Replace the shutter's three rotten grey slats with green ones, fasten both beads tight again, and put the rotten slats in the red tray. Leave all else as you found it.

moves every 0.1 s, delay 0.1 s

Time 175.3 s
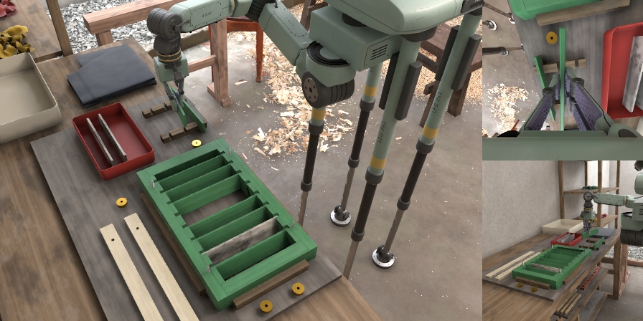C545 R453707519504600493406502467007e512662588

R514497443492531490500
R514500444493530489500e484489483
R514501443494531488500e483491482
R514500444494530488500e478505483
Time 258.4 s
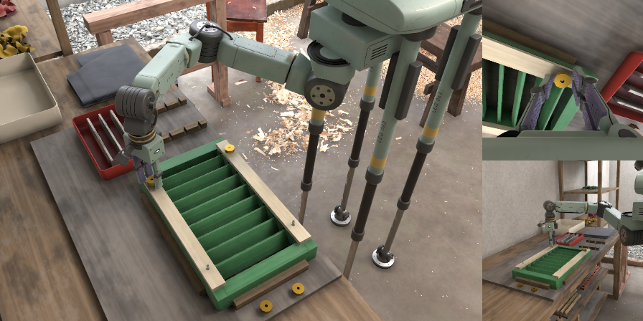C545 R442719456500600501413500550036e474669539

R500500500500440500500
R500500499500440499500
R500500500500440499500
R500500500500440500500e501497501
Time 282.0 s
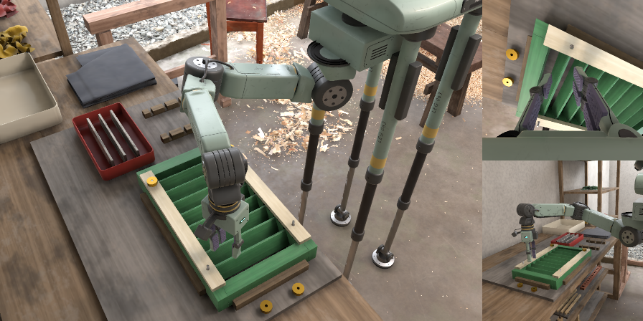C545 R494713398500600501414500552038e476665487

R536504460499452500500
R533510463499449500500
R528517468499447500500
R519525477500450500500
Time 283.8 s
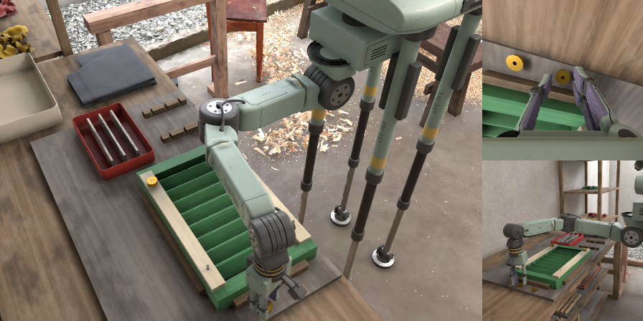C545 R514732376500600500433500426038e487678462

R500507499
R500504500
hold
hold
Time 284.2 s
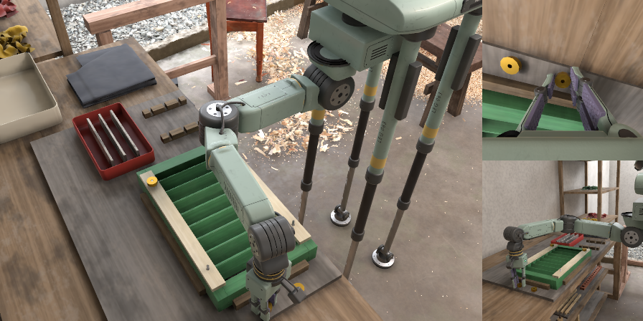C545 R514734376500600500433500426027e487679462

hold
hold
hold
R500491500
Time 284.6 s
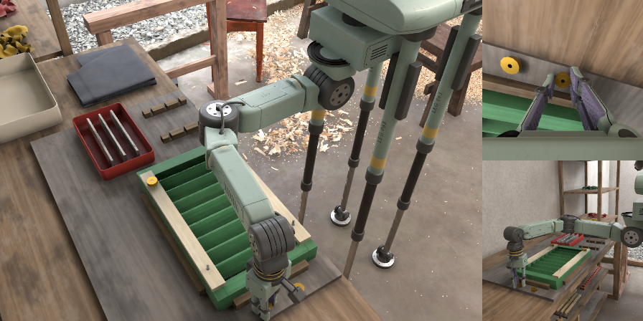C545 R514734376500600500433500426026e487679462

R500481500500498500500
R500476500500490500500e502492499
R499476500500480500500
R497471501500467500500
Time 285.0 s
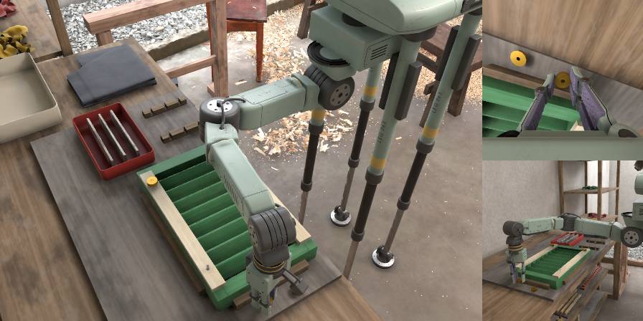C545 R514727376500600500441500419026e487677462

R494466503500458500500
R489465505500453500500
R484469508500450500500e499477508
R477475511500449500500
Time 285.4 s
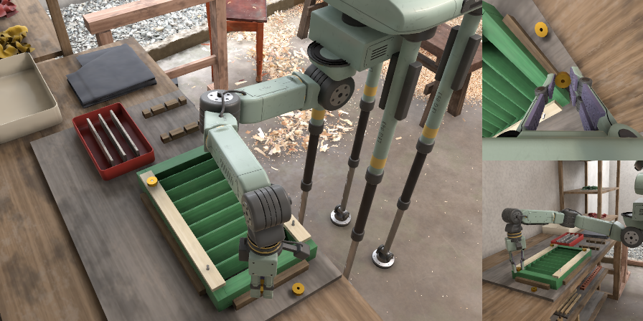C545 R510713377500600500501500400026e487671462

R470480514500450500500
R462489518501451500500e490490522
R458495520501453500500e489491525
R459498520500458501500
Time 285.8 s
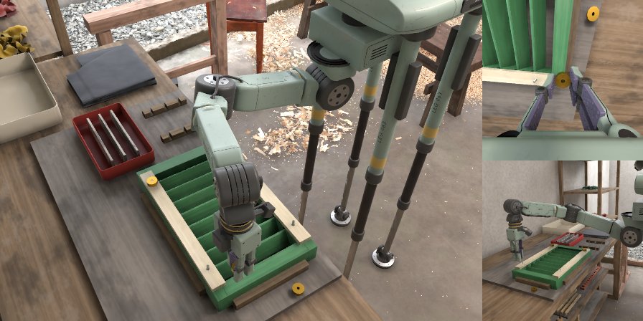C545 R496706384500600500567500426026e484665470

R463500518500464500500
R474501513500474500500
R483500508500483501500
R492499504500491501500
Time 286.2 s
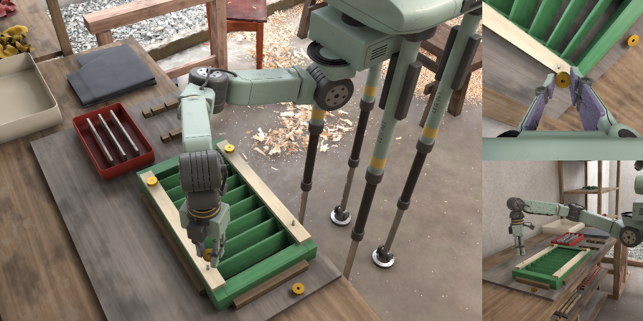C545 R483705390501600500592499462026e480666478

hold
R500500500
hold
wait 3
R501508501
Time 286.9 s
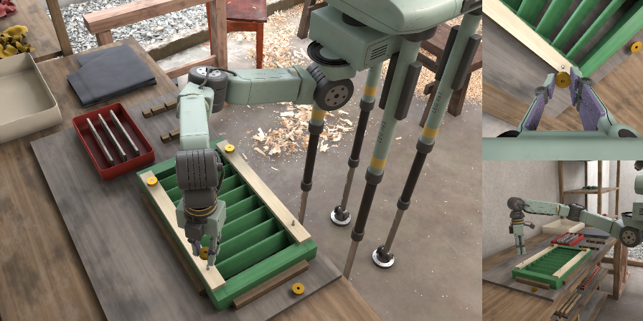C545 R481705391500600500595500469026e479666479

R502515503
R501519502
R501519501
R500515500
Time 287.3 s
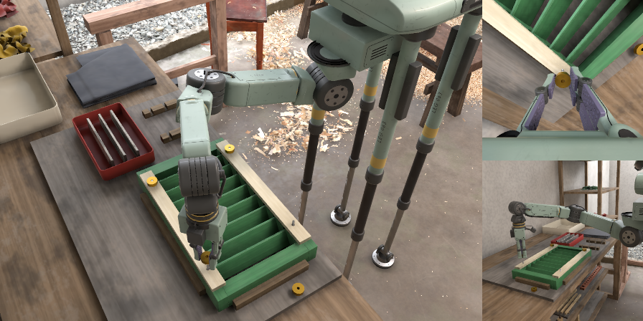C545 R482712392500600500595500469026e478668480

R500511500
R500508500
R500507500
R500504500
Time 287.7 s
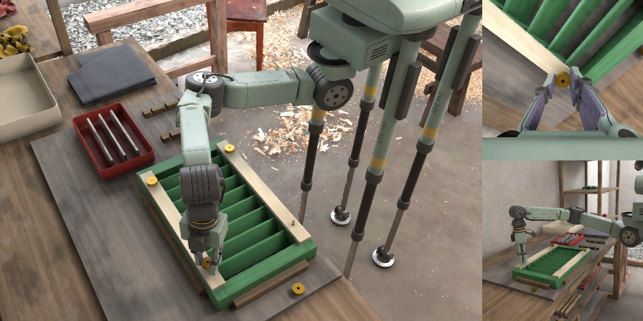C545 R482716392500600500595500469026e477671481

hold
hold
R500503500
R500505500500504500500
R500504500500524500500
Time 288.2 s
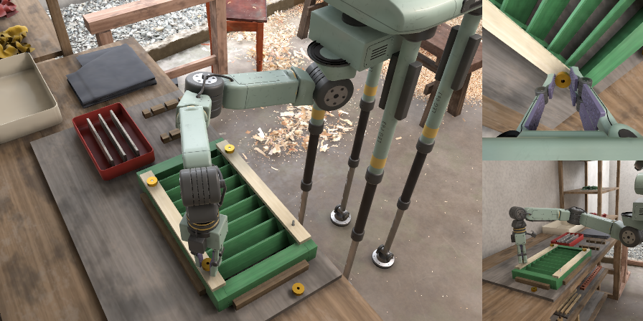C545 R482718392500600500595500469026e477672481

R500502500500547500500
R500502500500559500500
R500501500500561500500
R500501499500559500500
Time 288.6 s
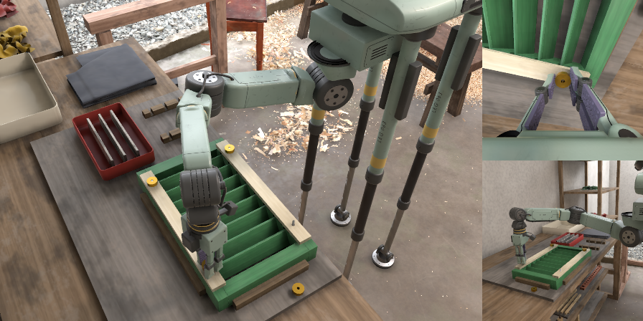C545 R482718392500600500562500422026e477670481

R500502499499559500500
R500502499499561500500
R499502499500561500500
R499502499500561500500
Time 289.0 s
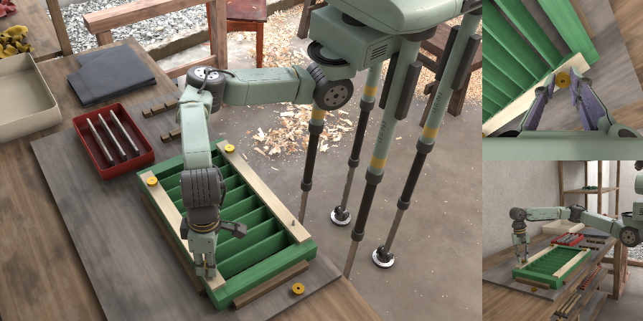C545 R482718392500600500490500401026e478668482

R499502499499561500500
R499501500500561500500
R499501500500561500500
R499501500500561500500
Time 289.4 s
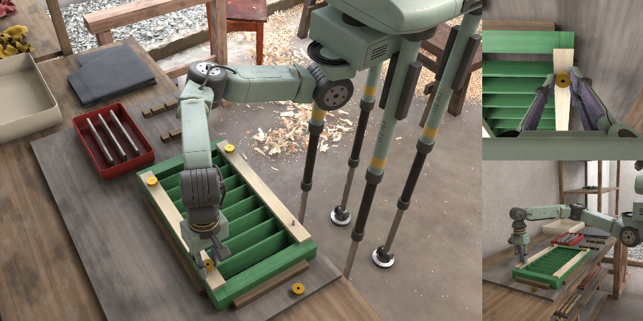C545 R482718392500600500410500456026e478665482

R499501500500560500500
R499501500500560500500
R499501500500560500500
R499501500500561500500
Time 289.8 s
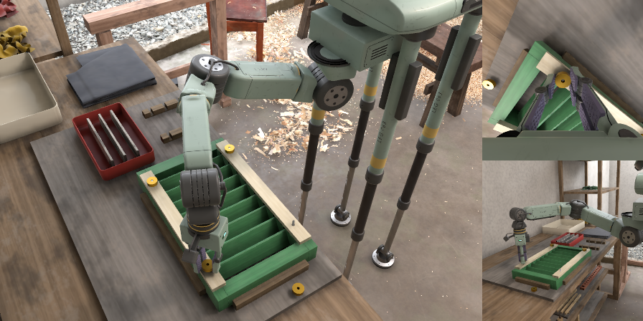C545 R482718392500600500406500533026e479660482

R499501500500560500500
R499501500500561500500e500500500
R499501500500560500500
R500501501500561500500e500499500
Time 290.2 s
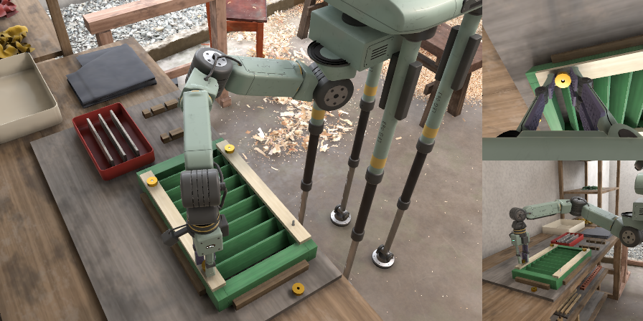C545 R482718392500600500477500597026e481657482

R500501501500560500500e498505500
R500501501500560500500
R500501500500557500500
R500501500500536500500
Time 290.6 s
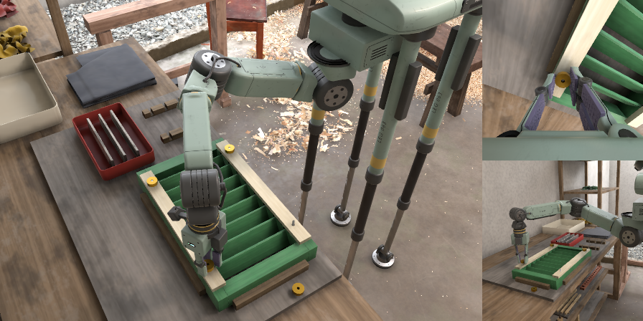C545 R482719392500600500563500578026e481658482

hold
hold
R500501500500500500500
R500502500500496500510
